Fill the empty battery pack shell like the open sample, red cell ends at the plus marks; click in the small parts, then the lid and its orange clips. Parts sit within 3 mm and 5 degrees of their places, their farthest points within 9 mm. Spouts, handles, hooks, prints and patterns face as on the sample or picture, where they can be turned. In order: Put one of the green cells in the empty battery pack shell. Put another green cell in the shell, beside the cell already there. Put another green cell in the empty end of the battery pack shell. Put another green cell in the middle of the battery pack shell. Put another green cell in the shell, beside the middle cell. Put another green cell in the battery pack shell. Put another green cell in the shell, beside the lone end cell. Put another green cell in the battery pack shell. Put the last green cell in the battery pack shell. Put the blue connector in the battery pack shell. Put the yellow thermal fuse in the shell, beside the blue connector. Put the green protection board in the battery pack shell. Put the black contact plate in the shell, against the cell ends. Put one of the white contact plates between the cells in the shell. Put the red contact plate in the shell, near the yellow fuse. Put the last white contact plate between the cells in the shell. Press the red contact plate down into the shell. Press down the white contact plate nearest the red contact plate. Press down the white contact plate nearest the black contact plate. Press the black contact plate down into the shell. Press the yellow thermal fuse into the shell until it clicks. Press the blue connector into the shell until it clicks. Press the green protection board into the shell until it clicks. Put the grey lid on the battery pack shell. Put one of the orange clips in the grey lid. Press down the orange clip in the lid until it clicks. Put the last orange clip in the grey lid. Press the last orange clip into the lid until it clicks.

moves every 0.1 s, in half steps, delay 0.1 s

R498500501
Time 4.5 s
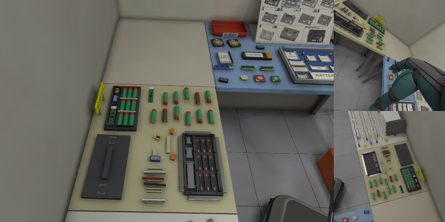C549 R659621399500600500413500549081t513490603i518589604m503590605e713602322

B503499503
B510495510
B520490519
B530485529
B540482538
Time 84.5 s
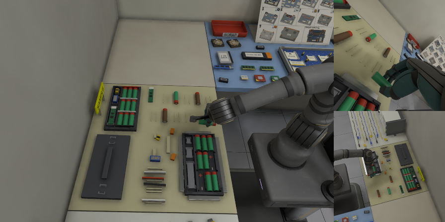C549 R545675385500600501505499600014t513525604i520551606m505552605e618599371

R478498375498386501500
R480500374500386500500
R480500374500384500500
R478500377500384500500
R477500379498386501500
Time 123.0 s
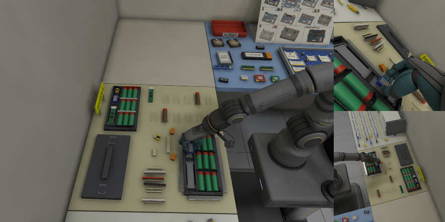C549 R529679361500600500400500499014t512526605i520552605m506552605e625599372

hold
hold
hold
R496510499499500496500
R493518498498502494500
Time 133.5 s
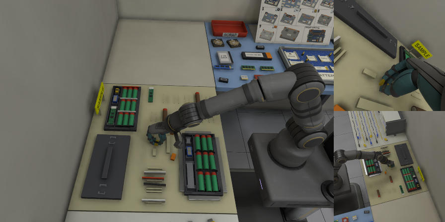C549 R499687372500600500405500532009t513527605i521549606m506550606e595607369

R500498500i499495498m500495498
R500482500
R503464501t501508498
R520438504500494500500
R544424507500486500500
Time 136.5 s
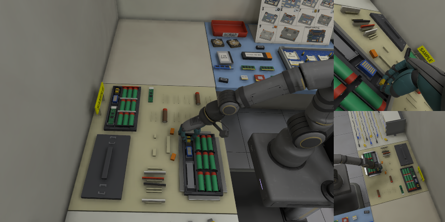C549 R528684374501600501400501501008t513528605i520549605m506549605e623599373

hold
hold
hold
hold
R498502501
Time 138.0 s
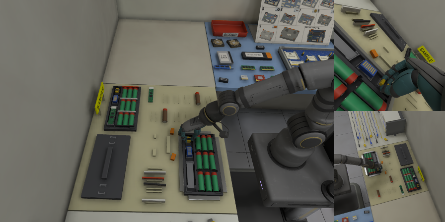C549 R528684374500600501400500501010t513527605i520550606m505548605e622599373

Rt500497500i500503500m500504501
Rt500496500i500503500m500506501
Rt500495500m500507501
Ri500502500m500507501
Rt500495500i500502500m500507502
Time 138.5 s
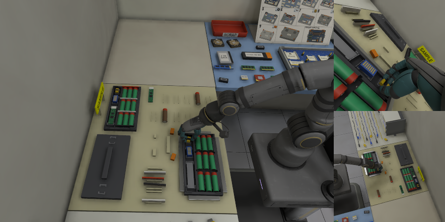C549 R528684374500600501400500501013t513526604i520553605m505550604e622599373

R498494501m501507502
R498478501
R496460501t500501500m501507502
R496448501t500502500m500504501
R498452501t500503500m500498500
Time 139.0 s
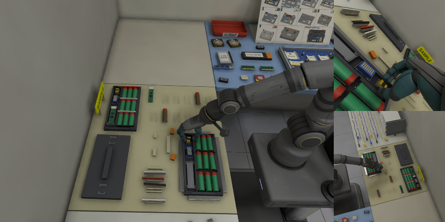C549 R528681374501600501400501501022t513521604i520555605m506557605e624599373

R501468502
hold
hold
R498500501
hold
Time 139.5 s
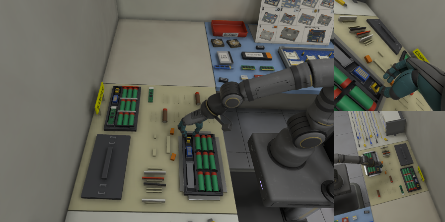C549 R528675374501600501400501501018t513524604i520555605m506555605e627599373

hold
hold
Rt500499500i500502500m499499500
Rt500492501i499510502m499493495
Rt499480502i497522502m498482480
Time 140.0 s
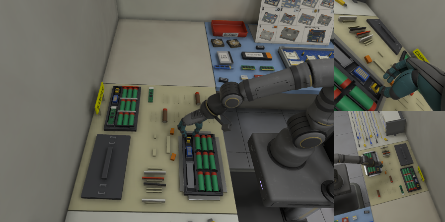C549 R528675374501600501400501501019t513524604i520555605m506555605e626599373

Rt500471499i495529499m500482465
Rt500473498i495524497m500490468
Ri496514497m501499479
Ri497505498m501501490
hold
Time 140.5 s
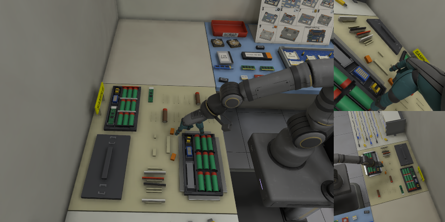C549 R528675374501600501400501501059t513491604i514588604m505536566e626599373

hold
Rm500500499
hold
R499500503t500506501i500495501
R494500513t500509500i499489497
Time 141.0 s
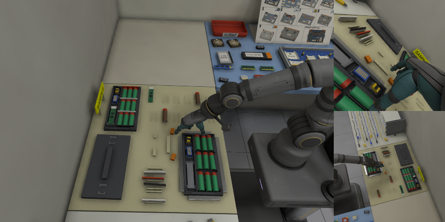C549 R528675374501600501400501501060t513490603i513588604m505537563e626599373

R483500526t500512495i500484489
R469500552t500513488i500486487
R455500576t500511487i501490490
R443500601t500510491i501490496
R432500619t501511496i501490499
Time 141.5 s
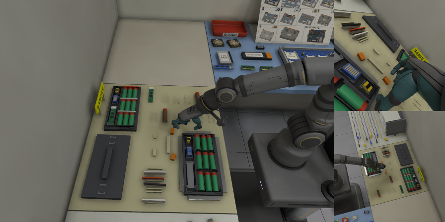C549 R523675382501600500400501501031t513508593i513567592m505537563e619599374

R425500630t501510499i500495500
R422500635t500505499i500497500
R422500635
R422500635
R424500634499498503500t500501500i500499500
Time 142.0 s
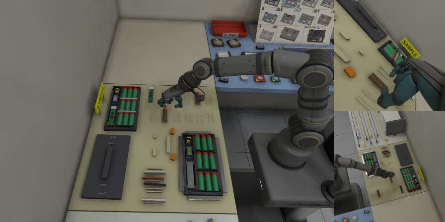C549 R509675406501600500400501501017t513518590i514560591m505537563e604604380

R424502632t501501500
R433514617t501500500
R445530596t500501499i500497499m500500499
R464542562t500501500i500500501
R482544533i500501500
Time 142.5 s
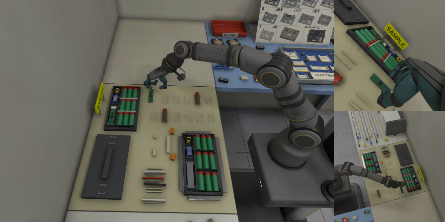C549 R495677431501600499400501500016t514519590i514558591m505537563e586618393

R492532513i500501500
Rm500500501
hold
hold
hold
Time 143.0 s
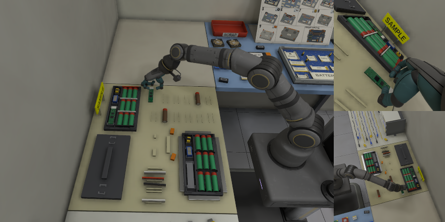C549 R492683436500600500400500500015t514520590i514559591m505537563e583622397

hold
R500500500
hold
hold
hold
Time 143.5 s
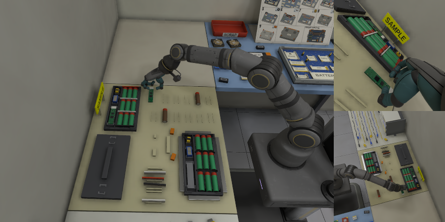C549 R492683436500600500400500500015t514520590i514559591m505537563e583622397

hold
hold
R494508496
R487518494
R487530492
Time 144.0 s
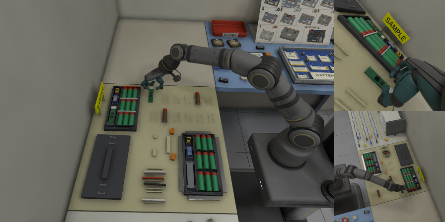C549 R492683435500600500400500500015t514520590i514559591m505537563e583622397

R490536495
R495538497
R497532499
R500520500
R500510500
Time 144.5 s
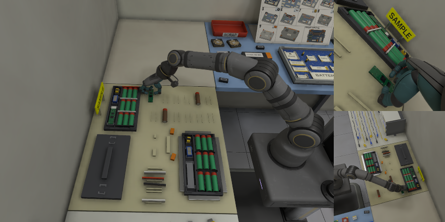C549 R490690434500600500400500500015t514520590i514559591m505537563e581625397

hold
hold
hold
Ri500501501
hold
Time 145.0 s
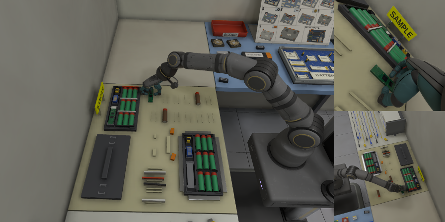C549 R490691434500600500400500500015t514520590i514558591m505537563e581625397

hold
Rt501502500i500499501
Rt501505500i500496501
R502502499502498499500
Ri500495500
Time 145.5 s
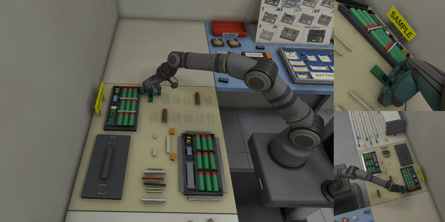C549 R490691434500600500400500500013t514522590i514557591m505537563e581625397

Rt500502500i501495500
R500502500500500500500t500499500i500500501
Ri500499499m500500499
Rt500501499i500498499m500500497
Rt500502499
